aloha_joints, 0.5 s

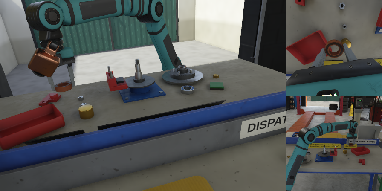R joints 64 24 68 0 88 -62, 430 -748 125, 0 0 -100, 2 100 0, 56. Camera 1168 -785 371, -82 38 -42, 45 89 -8
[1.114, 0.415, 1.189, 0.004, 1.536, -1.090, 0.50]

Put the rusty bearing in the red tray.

[1.153, 0.665, 0.856, 0.000, 1.617, -0.591, 0.41]
